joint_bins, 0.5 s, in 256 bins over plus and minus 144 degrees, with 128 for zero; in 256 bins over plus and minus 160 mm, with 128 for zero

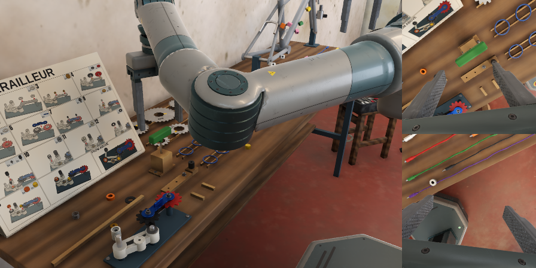R joints 123 95 -93 130 -72 114 -106, 327 -500 1009, 0 0 -100, -56 -83 0, 128. L joints 77 67 -61 107 90 -108 12, 537 450 935, 0 1 -100, -45 -89 0, 85. Torso joints 608. Base. Camera 3 1075 1323, 49 -74 -46, -83 -56 0

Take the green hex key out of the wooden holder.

128 128 128 128 128 128 128 255 129 127 124 127 128 130 142 170 129 128 128 128
